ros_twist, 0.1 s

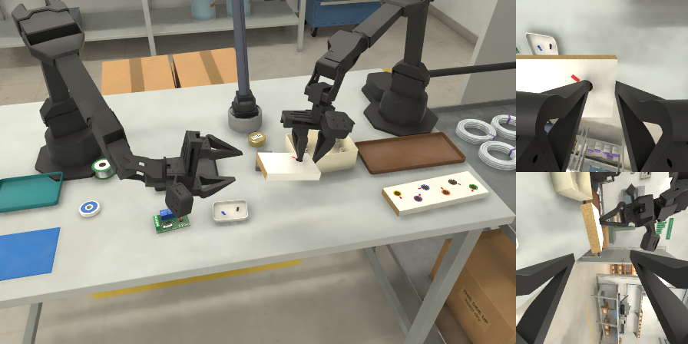R 397 -93 1023, -8 97 -23, 3 24 97, 66. L 357 76 983, 18 -20 -96, 3 98 -20, 28. Camera 1032 -176 1562, -74 15 -65, 20 98 0

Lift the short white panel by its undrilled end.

right_twist: {linear: {x: -0.019, y: 0.043, z: -0.020}, angular: {x: 0.06, y: -0.21, z: 0.00}}
right_gripper: {position: 0.066}
left_twist: {linear: {x: 0.000, y: 0.000, z: 0.000}, angular: {x: 0.00, y: 0.00, z: 0.00}}
left_gripper: {position: 0.018}
